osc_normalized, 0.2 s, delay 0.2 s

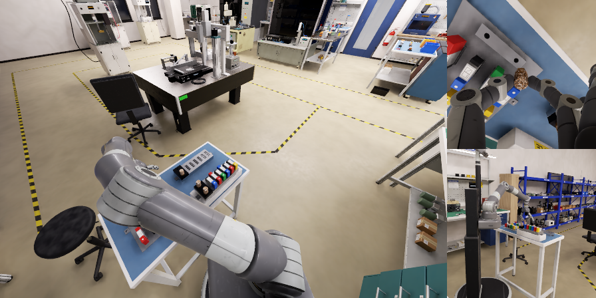R 504 515 95, 1 0 -100, 98 -22 1, 19, tips 0 -23 175, 30 112 168, 0 19 178, -30 113 166. Base. Camera 20 146 810, 69 -10 -72, -14 -99 0

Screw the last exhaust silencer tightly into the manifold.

[0.061, -0.075, 0.026, -0.009, 0.013, 0.508, 0.95, 0.000, 0.000, 0.000, 0.000, -0.042, 0.023, 0.000, 0.000, 0.000, 0.000, -0.030, 0.018, 0.000, 0.000, 0.000]
